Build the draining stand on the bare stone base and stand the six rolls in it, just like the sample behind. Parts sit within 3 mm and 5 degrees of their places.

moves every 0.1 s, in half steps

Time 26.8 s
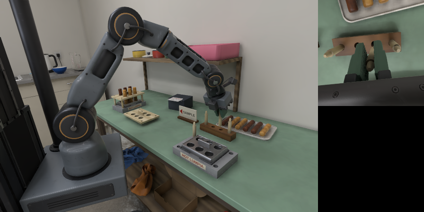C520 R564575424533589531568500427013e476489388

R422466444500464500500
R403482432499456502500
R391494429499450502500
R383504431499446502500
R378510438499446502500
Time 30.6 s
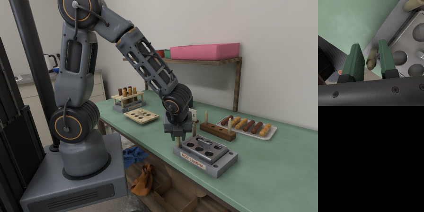C520 R515584398504590544600500492026e455478376

R508434503500502500500
R522438507500510500510
R547454516500520500500
R575474525502530501500
R599494531503540499500
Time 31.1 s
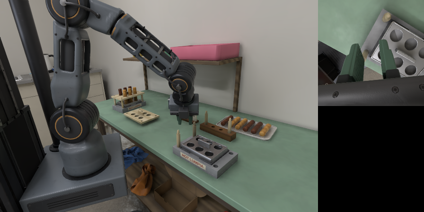C520 R524570401510590543598500478032e451477376

R613506535501548498500
R616514537501550498500
R616518537501550498500
R615520536501550498500
R605518533501546498500
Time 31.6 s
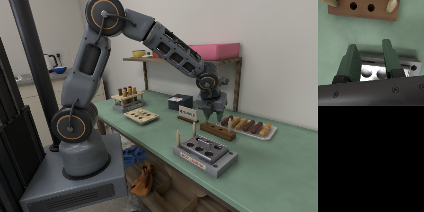C520 R555574411528589535578500438036e470484382

R585514527501536498500
R557510518501524498500
R529506507501512498500
hold
hold
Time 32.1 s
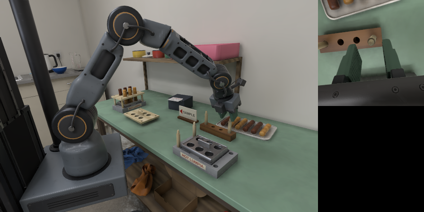C520 R568576415535589530565501424036e479490385

hold
R498522499500500500490
R500542500
R509550508
R518540516
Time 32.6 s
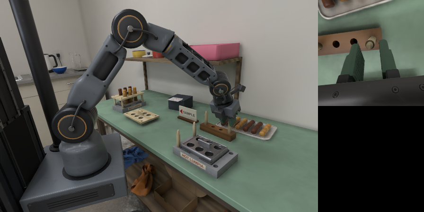C520 R569583415535589530565501424026e482492386

R521530519
R517522514
R508512505
hold
hold
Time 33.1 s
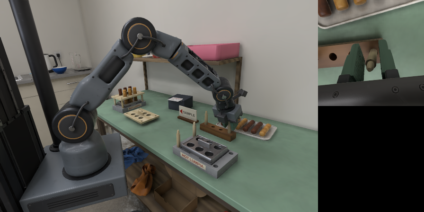C520 R572588418535589530565501424026e486496388

R500500500498500499474
hold
hold
hold
hold
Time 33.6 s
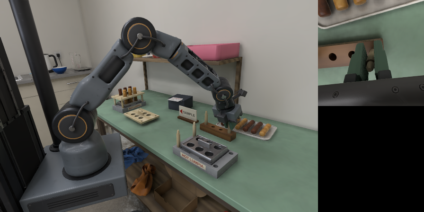C520 R572588418535589529565500424013e486496388

hold
R500496500
R500476500502500501500
R500452500
R497438491
R493438478
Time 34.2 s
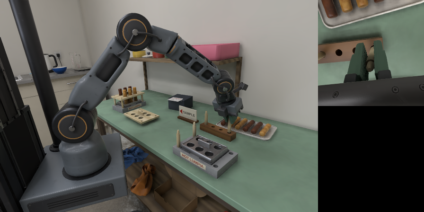C520 R572579418535589530565500424013e483493386

R483450449
R476468420
R468486398
R464498391
R465510396
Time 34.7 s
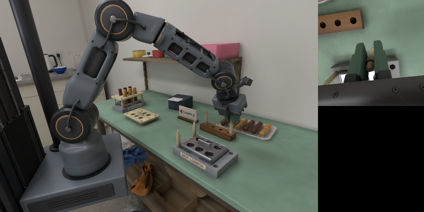C520 R565572396535589530565500424013e474486377

R471522412
R482536443
R489542469
R496530488
R499510497498500499500
